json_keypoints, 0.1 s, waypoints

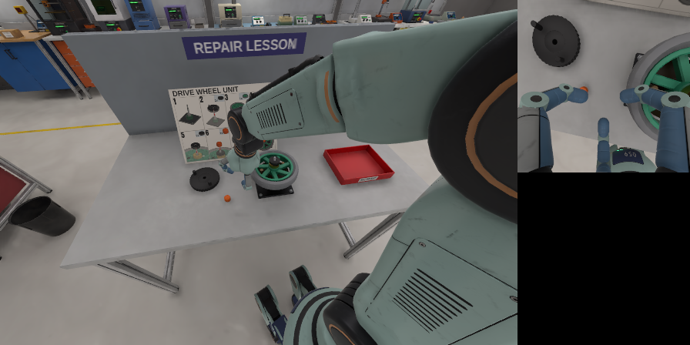R 417 55 111, 29 4 -96, -57 -80 -21, 50, tips 0 -33 133, 29 17 133, -29 16 133. Base. Camera 51 174 556, 59 -30 -75, -45 -89 0
{"arm": {"points": [382.2, 50.7, 225.9, 436.8, 83.2, 118.3, 397.0, 27.7, 104.0], "thumb": [0.0, -32.7, 133.3], "index": [28.5, 16.7, 133.4], "middle": [-28.6, 16.2, 133.4]}, "base": [0.0, 0.0, 0.000]}

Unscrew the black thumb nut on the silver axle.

{"arm": {"points": [380.6, -9.1, 263.6, 445.2, 6.4, 157.6, 385.0, -26.2, 139.8], "thumb": [0.0, -33.1, 133.5], "index": [29.6, 17.2, 133.2], "middle": [-29.8, 16.7, 133.2]}, "base": [0.5, 0.4, 0.000]}
